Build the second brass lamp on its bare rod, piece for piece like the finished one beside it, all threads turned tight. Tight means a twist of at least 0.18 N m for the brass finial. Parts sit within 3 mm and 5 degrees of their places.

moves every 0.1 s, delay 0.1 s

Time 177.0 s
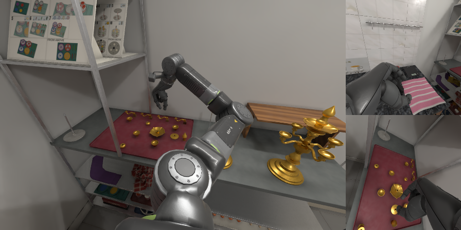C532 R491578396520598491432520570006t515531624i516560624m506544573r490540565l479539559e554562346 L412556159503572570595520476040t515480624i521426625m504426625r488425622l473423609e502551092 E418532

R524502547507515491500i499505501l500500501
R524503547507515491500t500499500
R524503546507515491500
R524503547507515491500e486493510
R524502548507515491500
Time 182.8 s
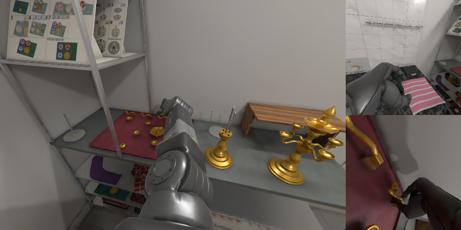C532 R524637452560579486523499597000t515536623i517557625m506544568r490540561l479540555e506567364 L412556159503572570595520476040t515480624i521426625m504426625r488425622l473423609e502551092 E418532

R499498499
R499493499t504528487m500500497r500501497l500501498
R499487499
R499478499500500501500m500500497l500501498
R499472498
R500462498501500502500m500501498r500501499l500501498
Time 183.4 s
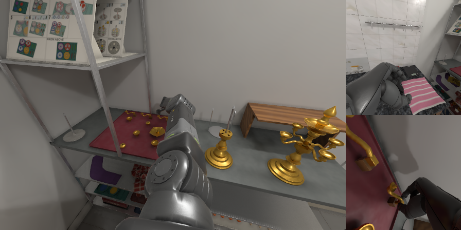C532 R524631452560579486523500597000t515536624i517557625m506544564r490541557l478541552e511562364 L412556159503572570595520476040t515480624i521426625m504426625r488425622l473423609e502551092 E418532

R499455499502500503500
R500458499
R499467499501500502500r499501499e517494496
R499473499501498501500e515498498
R499474499501497501500e515495496
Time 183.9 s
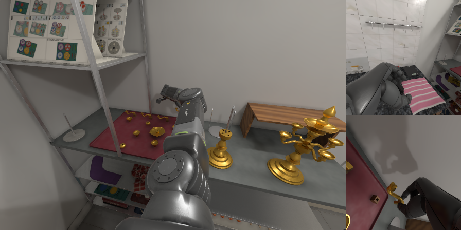C532 R524612452556582489523498597000t515536624i517557625m506545563r490542556l478542551e522556362 L412556159503572570595520476040t515480624i521426625m504426625r488425622l473423609e502551092 E418532

R499466499500492500500e520493494
R499455497500487500500e528490490
R497448494500483500500
R493448490500481500500
R486455482500481500500
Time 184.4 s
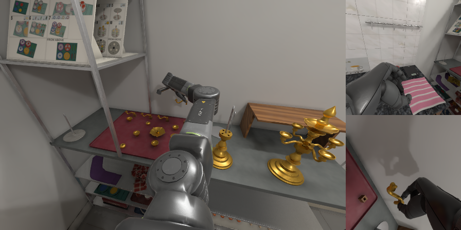C532 R523591451557582501501498600000t515536624i517557625m506545563r490542556l478542551e536551357 L412556159503572570595520476040t515480624i521426625m504426625r488425622l473423609e502551092 E418532

R479463474500481500500
R472472467500481500500
R468478461500482500500
R466482458499482500500
R466483458499482500500
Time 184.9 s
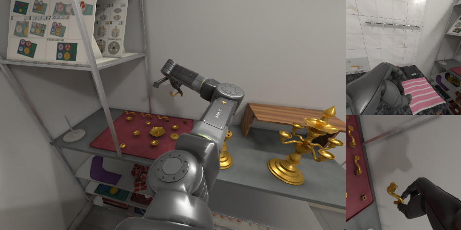C532 R510574436554582521467497594000t515536624i517557625m506545563r490542556l478542551e549547349 L412556159503572570595520476040t515480624i521426625m504426625r488425622l473423609e502551092 E418532

R466483458499482501500
R465483458499482501500e510503493
R466484458499483500500
R465484458499482500500
R465483458498482500500
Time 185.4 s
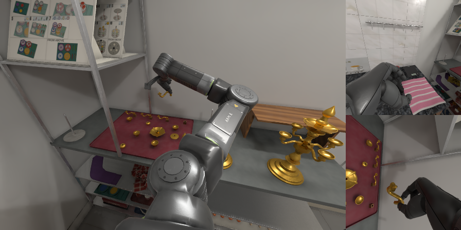C532 R493566415544581538438497579000t515536624i517557625m506545563r490542556l478542551e554548345 L412556159503572570595520476040t515480624i521426625m504426625r488425622l473423609e502551092 E418532

R465483458498482500500
R466484458499482500500
R466483459499482501500e491504507
R465483459499482500500e487505511
R465484459498482500500
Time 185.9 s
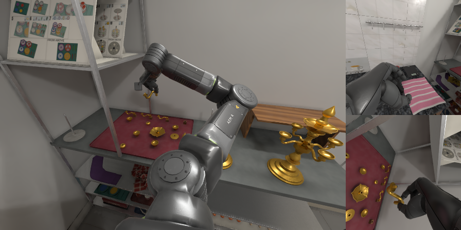C532 R475556394529581550416497554000t515536624i517557625m506545563r490542556l478542551e550548348 L412556159503572570595520476040t515480624i521426625m504426625r488425622l473423609e502551093 E418532

R465484459498482500500
R466484460499482500500
R468484462499483500500
R471486466499485500500t505528487i505470485r500501500
R478489475499489500500
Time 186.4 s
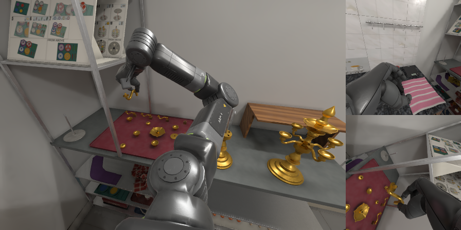C532 R458548373512582556403498524000t515536624i517557625m506545563r490542556l478542551e537549357 L412556159503572570595520476040t515480624i521426625m504426625r488425622l473423609e502551093 E418532

R485493484499492500500
R492496492e490504505
Re495502502
hold
hold
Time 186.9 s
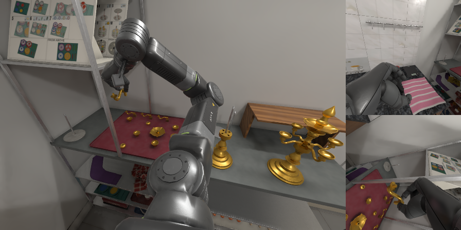C532 R453545367507582557401498515000t516536624i516557626m506545563r490543556l478542551e532550359 L412556159503572570595520476040t515480624i521426625m504426625r488425622l473423609e502551093 E418532

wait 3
R499500500
hold
R499500500
hold
hold
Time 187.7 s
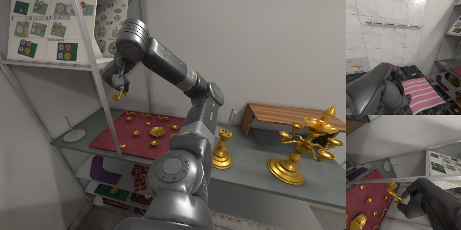C532 R453546367507582557401498515000t516536624i516557626m506545563r490543556l478542551e532550359 L412556159503572570595520476040t515480624i521426625m504426625r488425622l473423609e502551093 E418532

hold
B500500494
B500500486
B500500477
B500500470
B500500462
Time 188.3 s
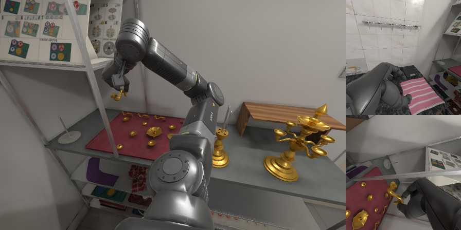C532 R453546367507582557401498515000t516536624i516557626m506545563r490543556l478542551e534550358 L412556159503572570595520476040t515480624i521426625m504426625r488425622l473423609e500551092 E418532

B500500455
B501500449
B501500443
B500500437
B500500431
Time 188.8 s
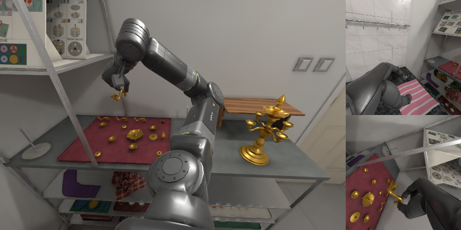C532 R453546367507582557401498515000t516536624i516557626m506545563r490543556l478542551e536550358 L412556159503572570595520476040t515480624i521426625m504426625r488425622l473423609e499551092 E418532

B501500428
B501500425
B500500421
B500499419
R499499500 B501499417
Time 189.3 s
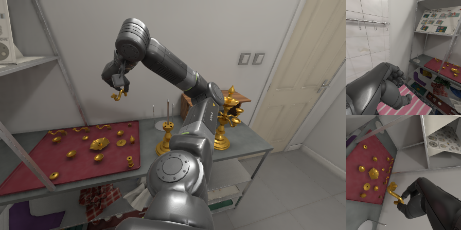C532 R453546367507582557401498515000t516536624i516557626m506545563r490543556l478542551e536550358 L412556159503572570595520476040t515480624i521426625m504426625r488425622l473423609e498551093 E418532

B501500417
B500500418
B500500419
B501500420
B501500423
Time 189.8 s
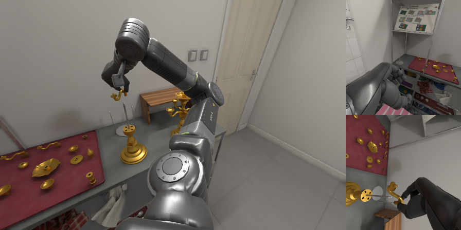C532 R453546367507582557401498515000t516536624i516557626m506545563r490543556l478542551e536550358 L412556159503572570595520476040t515480624i521426625m504426625r488425622l473423609e498551092 E418532

B500500426
B500500430
B500500434
B501500439
B501500446
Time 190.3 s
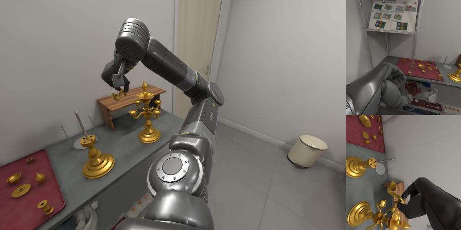C532 R453546367507582557401498515000t516536624i516557626m506545563r490543556l478542551e535550358 L412556159503572570595520476040t515480624i521426625m504426625r488425622l473423609e499551092 E418532

B500500452
B500500459
B500500466
B500500473
B500500481
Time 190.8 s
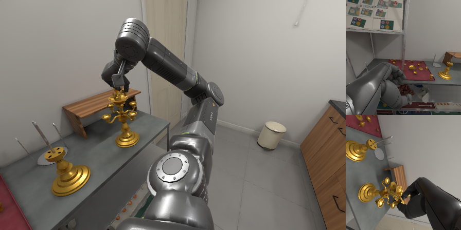C532 R453546367507582557401498515000t516536624i516557626m506545563r490543556l478542551e533550359 L412556159503572570595520476040t515480624i521426625m504426625r488425622l473423609e501551092 E418532

B500500490
hold
hold
E501500
E511502
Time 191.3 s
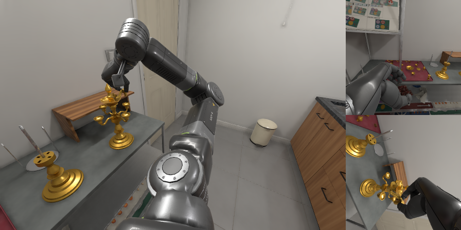C532 R453546367507582557401498515000t516536624i516557626m506545563r490543556l478542551e532550359 L412556159503572570595520476040t515480624i521426625m504426625r488425622l473423609e502551092 E418532

E533505
E564510
E596515
E623520
E644523
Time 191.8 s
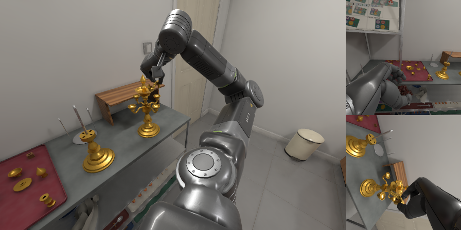C536 R505544375527582550413498549000t516536624i516557626m506545563r490543556l478542551e576548339 L394555195527572564580520444040t515480624i521426625m504426625r488425622l473423609e454550100 E439535

E655525
E657525
E648524
E631521
E605517
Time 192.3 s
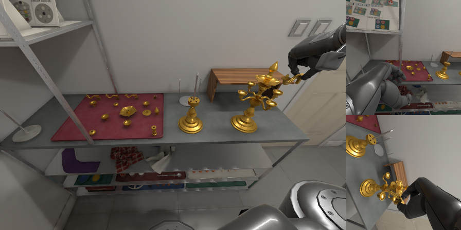C544 R610541325555582515476498597000t516536624i516557626m506545563r490543556l478542551e633545249 L403552282565572524515520403040t515480624i521426625m504426625r488425622l473423609e376547173 E485543

E573512
hold
hold
hold
hold
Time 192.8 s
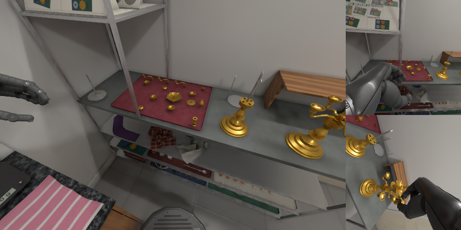C546 R631540294557582501501498600000t516536624i516557626m506545563r490543556l478542551e634544215 L419551305570572507490520402040t515480624i521426625m504426625r488425622l473423609e366546207 E500545

hold
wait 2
R497504505
R493510510500499500500
R488519519
R484526526500498500500
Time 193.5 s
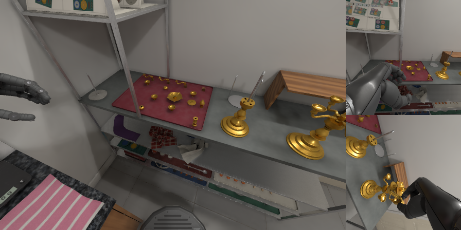C546 R628545298557582502500498600000t516536624i516557626m506545563r490543556l478542551e634545217 L419551305570572507490520403040t515480624i521426625m504426625r488425622l473423609e366546207 E500545

R480532530500498500500t504527488i506470484
R478535532500498500500
R477537534500497500500
R478536533500497500500
R479534531500497500500
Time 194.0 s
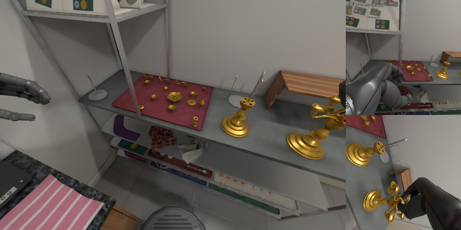C546 R617563315557582504496498600000t516536624i516557626m506545563r490543556l478542551e636548231 L419551305569572507490520402040t515480624i521426625m504426625r488425622l473423609e366546206 E500545

R480529528
R477521524501498501500
R472512520
R463505519500498500500
R455503522500497500500e483521559
